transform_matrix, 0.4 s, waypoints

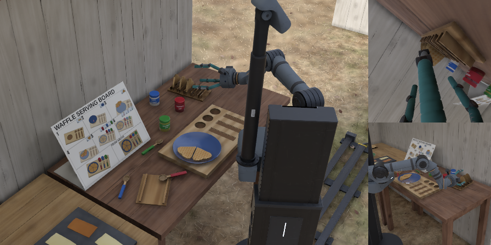R 663 394 99, 27 94 -20, -25 -13 -96, 106. Base. Camera -1511 322 1468, 79 5 -61, 7 -100 0
matrix: 0.930 -0.253 0.268 0.663 -0.307 -0.130 0.943 0.394 -0.203 -0.959 -0.199 0.099; gripper: 0.106
base: 0.000 0.000 0.000

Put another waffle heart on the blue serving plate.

matrix: 0.876 -0.304 0.374 0.683 -0.407 -0.050 0.912 0.388 -0.258 -0.951 -0.167 0.089
